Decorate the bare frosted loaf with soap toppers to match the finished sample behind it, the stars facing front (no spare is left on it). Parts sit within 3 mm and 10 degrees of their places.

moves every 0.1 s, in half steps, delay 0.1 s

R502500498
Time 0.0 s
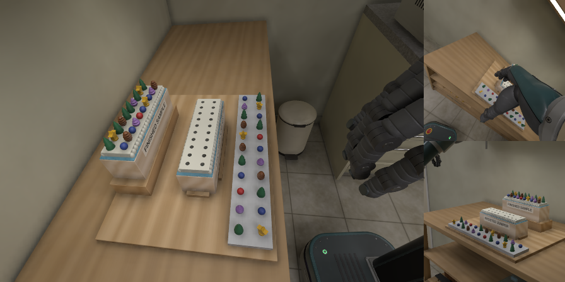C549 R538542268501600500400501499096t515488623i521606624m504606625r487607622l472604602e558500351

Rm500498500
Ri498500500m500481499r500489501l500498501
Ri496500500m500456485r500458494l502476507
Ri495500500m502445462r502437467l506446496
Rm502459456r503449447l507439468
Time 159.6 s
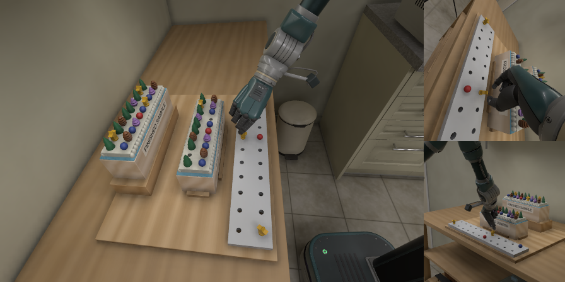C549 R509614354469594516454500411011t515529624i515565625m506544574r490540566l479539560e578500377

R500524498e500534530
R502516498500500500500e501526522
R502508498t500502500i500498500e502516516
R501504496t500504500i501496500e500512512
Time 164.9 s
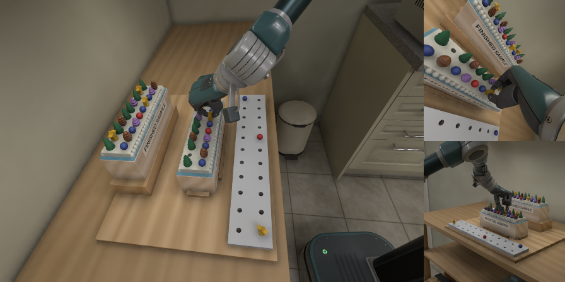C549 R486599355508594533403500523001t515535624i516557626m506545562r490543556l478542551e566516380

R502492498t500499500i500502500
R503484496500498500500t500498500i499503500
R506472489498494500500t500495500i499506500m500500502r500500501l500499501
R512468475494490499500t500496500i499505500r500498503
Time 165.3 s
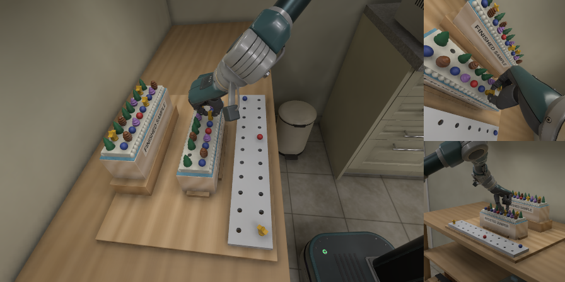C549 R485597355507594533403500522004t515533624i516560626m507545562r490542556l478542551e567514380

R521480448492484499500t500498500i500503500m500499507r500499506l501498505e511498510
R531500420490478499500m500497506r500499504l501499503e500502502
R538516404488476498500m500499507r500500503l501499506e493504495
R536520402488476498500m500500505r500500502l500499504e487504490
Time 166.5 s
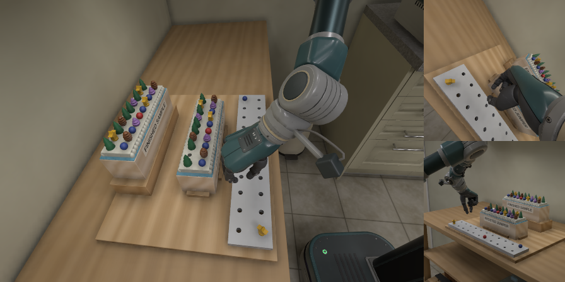C549 R505605302500599511404503474008t515530624i515564626m507543574r490540566l478539559e557517370

R529526421486476498500e468530481
R525524437488478500500t500499500i500501499e475538492
R518522458490482501500e484536502
R512518475494486499500e491524505
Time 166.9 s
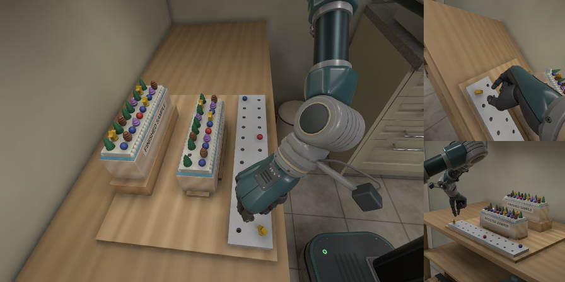C549 R511610287499600502409501458009t515530624i516564625m507543574r490540566l478539559e551523368

R506508489496492499500
hold
hold
hold
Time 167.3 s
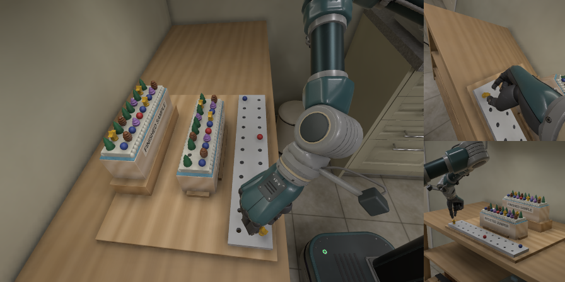C549 R511612285500600500412500453010t515529624i516565625m507543574r490540566l478539559e551524368

R502504498500488500500
R502508498500474500500
R502514498500468500500
R502518498500470500500
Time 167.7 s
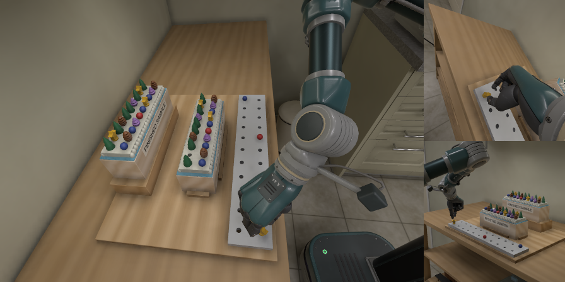C549 R512613284500600500418500443010t515529624i516565625m507543574r490540566l478539559e551524369

R502520498500478500500
R502522498500488500500
R502518498
R502512498t500502500
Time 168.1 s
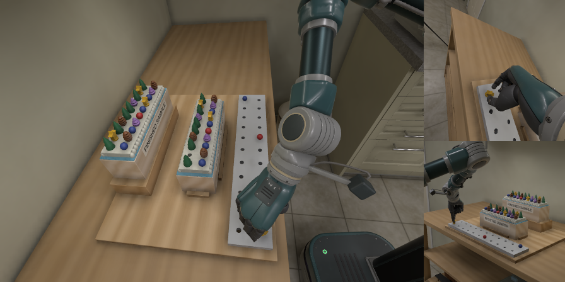C549 R512618284500600500426500432010t515529624i516565625m507543574r490540566l478539559e550526369

Rt500505500i500498501
R502502498
Rt500504500i500497500
Rt500504500i500494500
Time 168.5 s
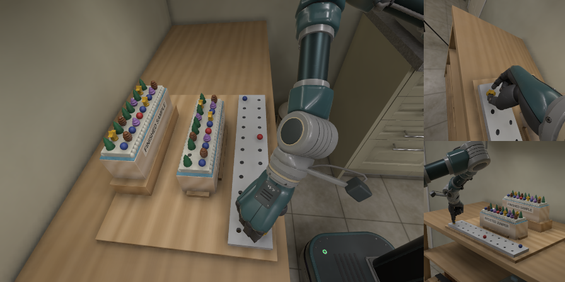C549 R512619284500600499426500432005t515534624i516563626m507543574r490540566l478539559e550527369

Rt500504500
Rt500504500i501495500
Rt499500500i501498500
Rt500504498i501494498r500500499
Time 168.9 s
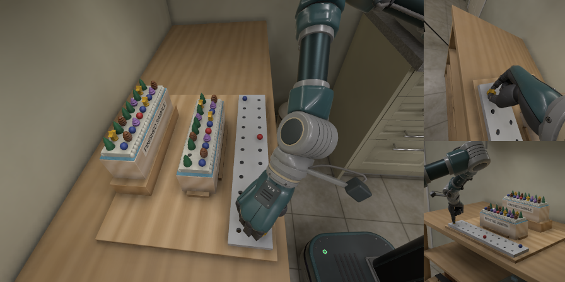C549 R512619284500600499426500432000t515536625i516559626m507543574r490540566l478539559e550527369

R503496496t501509497i501490496m500500497r500500497l501500498
R503492496t501512496i501488496
R502492498m500500497r500500497l501501497
R502496498m500500497r500500497
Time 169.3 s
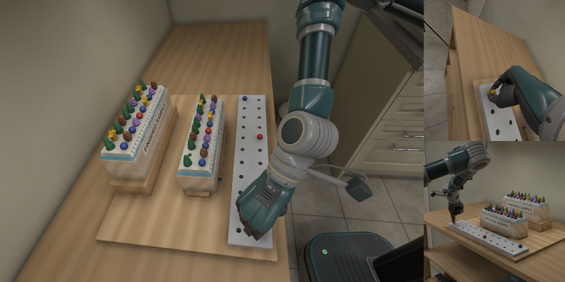C549 R512618284500600499426500433000t515537624i516557625m507543571r490540564l479539558e551526369

Rm500500497r500500497l501500497
Rt502511496m500500497r500500497l500500498
R502498498
R502490498m500500497r500501497l500500498
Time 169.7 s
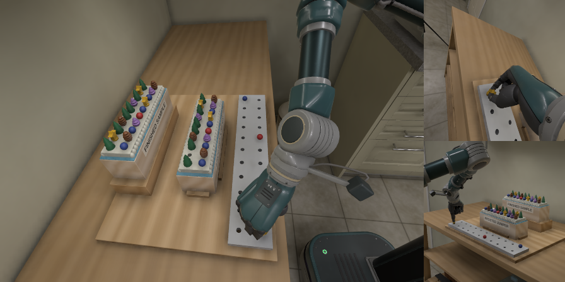C549 R512618284500600499426500432000t515537624i516557626m507544568r490540560l479540555e551526369

R502478500502502500500
R497460504502514500500m500500497l500501498
R488446512500528500500e519476511
R472436530500534500500m500501498r499501499l500501499e527474520
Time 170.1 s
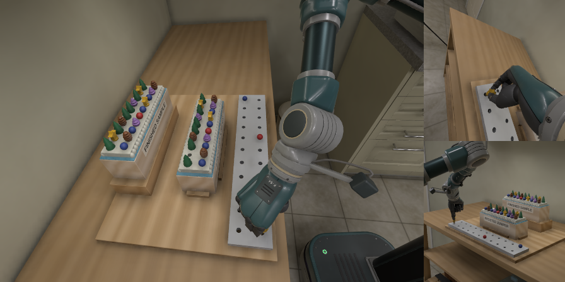C549 R511612285500600500422500438000t516537624i516557626m507544565r491541558l479540552e553521370

R457434546500536500500
R446438557500536500500
R441444562500536500500t501510497r500501499l500501499
R438452564500536500500
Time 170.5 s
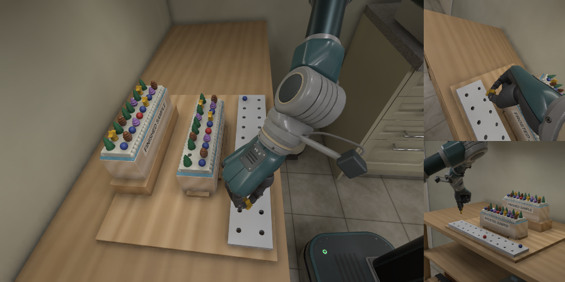C549 R501599296500600500408500460000t516537624i516557626m507545563r490541557l478541552e560515373

R436458566502536500500
R434466569502536500500e507500509
R434470569500534502500
R433480571500534502500
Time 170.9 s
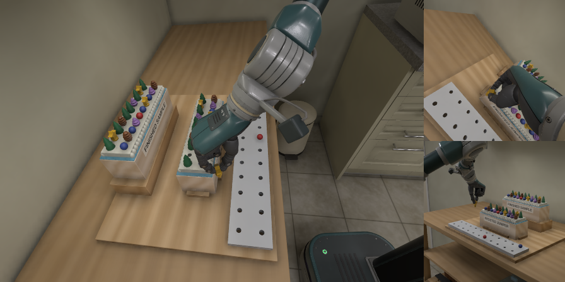C549 R487591311500600500401500486000t515537624i516557626m507545563r490542556l478542551e562514375

R436490570502536500500
R448510553502536500500
R465526535502534502500
R483528518502524502500
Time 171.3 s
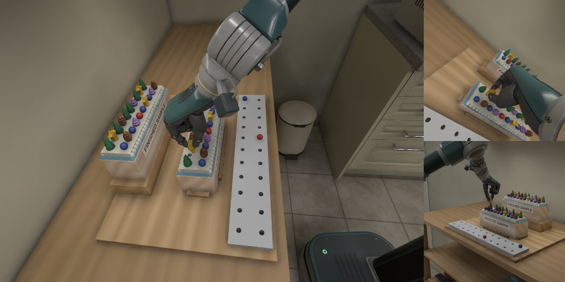C549 R474591324500600500401500511000t515537624i516557626m507545563r490542556l478542551e559515372

R495520505500514500500
hold
hold
hold
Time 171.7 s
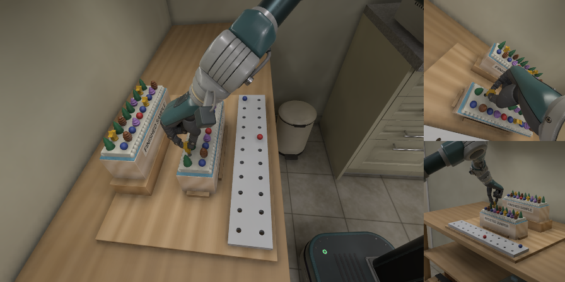C549 R472594326500600500402500521000t515537624i516557626m507545563r490542556l478542551e557515371

R505504497503500506500
R507508495504500513500
R507512495
R505516497
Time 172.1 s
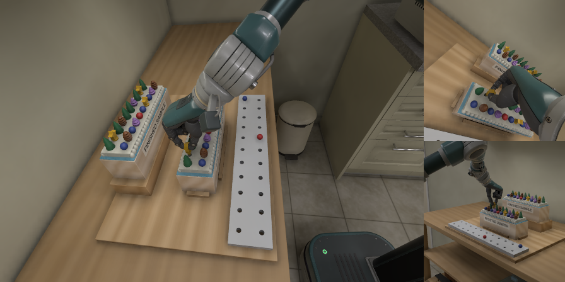C549 R473596325495600502402495520000t515537624i516557626m507545563r490542556l478542551e557515371

R502518498e493518505
R502516498e495516505
hold
R502502498
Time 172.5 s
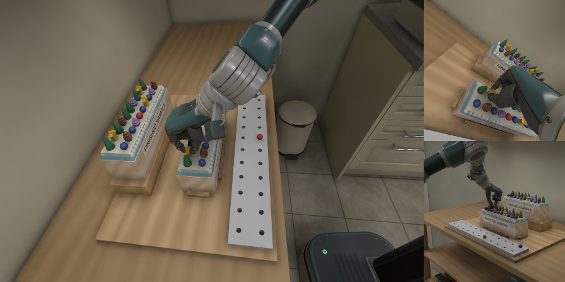C549 R473599325495600502402494520000t515537624i516557626m507545563r490542556l478542551e557517371

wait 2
Rt501505498i501495498
R502504498t500499500i500499500
Ri500501500
R502502498t500499500i500502500
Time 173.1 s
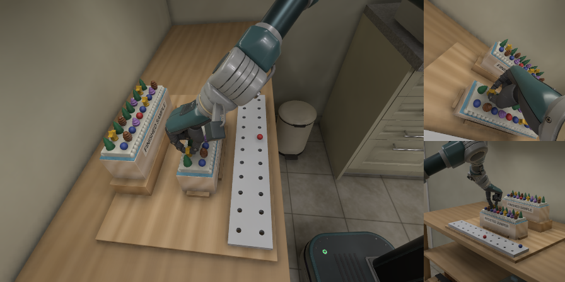C549 R473599325495600502402494520000t515536624i516558626m507545563r490542556l478542551e556517371

R502492498t500498500i500502500
R502480498t500497500i499503500
R505462497t500495500i499504500m500500502r500500503l501498502
R506448497t500498500i500502499m500499507r500499504l501497503
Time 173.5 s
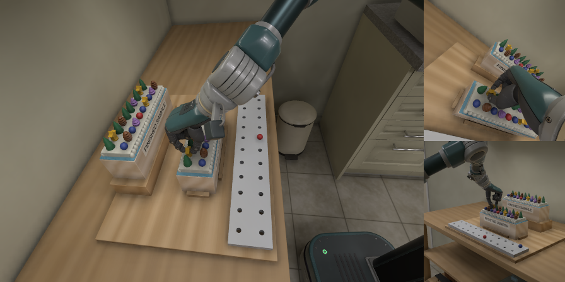C549 R473597325495600501402495520004t515533624i515561626m507545563r490542556l478542551e558516371

R517436496t500494500i500507499m499500505r500497505l500498505
R533432495t500489500i500511500m499500503r500499506
R556434490t500486500i499514500m500500502l500500503e541474524
R575444486m500500502r500501503e545490539
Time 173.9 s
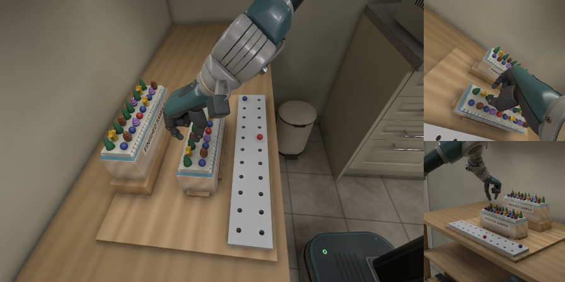C549 R477584325494600502402494520018t515524624i515570625m506544569r490540563l478539556e565509374

R587458486m500499505r500500502l501500502e544502545
R589472486500500500500i500501500e543500538
R576482489m500500503l500500502e535496527
R556490490
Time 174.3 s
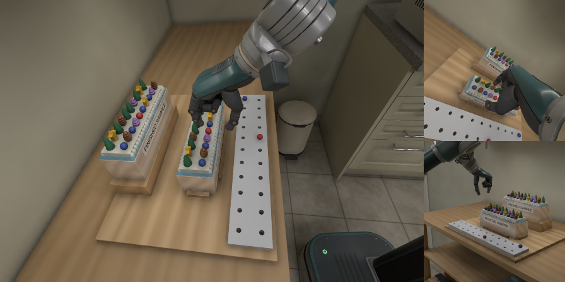C549 R495576323494600501402494520028t515517624i515577625m506543574r490540565l479539558e573509381

R529496492l500500501
hold
R502500498
hold
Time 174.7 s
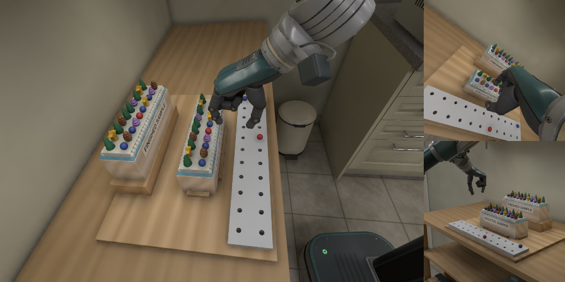C549 R500575322494600501402494520029t515516624i515577625m506544574r490540566l478539559e575508382

hold
hold
hold
hold
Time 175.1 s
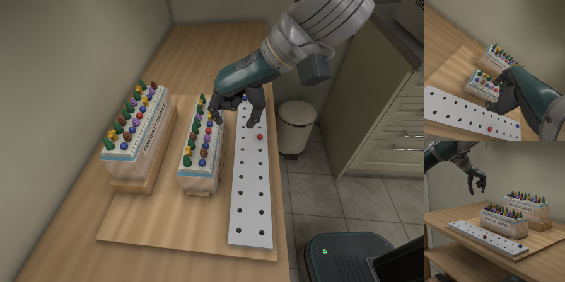C549 R500575322494600501402494520029t515516624i515577625m506544574r490540566l478539559e575508382

hold
hold
hold
hold
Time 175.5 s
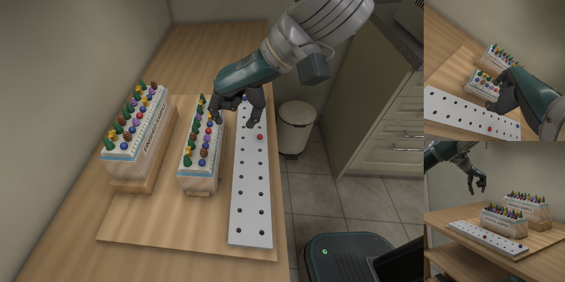C549 R500575322494600501402494520029t515516624i515577625m506544574r490540566l478539559e575508382

done
